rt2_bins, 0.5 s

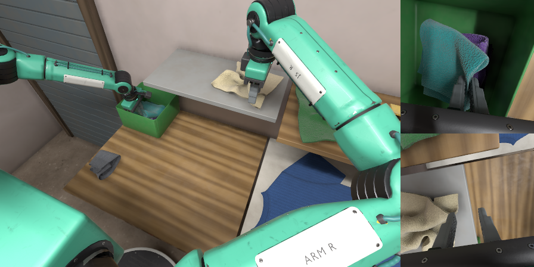R 612 -271 431, 10 -1 -99, -99 0 -10, 36. L 699 253 95, 25 -1 -97, -97 0 -25, 9. Base. Camera 119 -328 808, 60 27 -75, 41 -91 -1

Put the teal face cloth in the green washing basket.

0 128 128 128 128 128 128 171 126 128 128 128 92 128 237 128 128 128
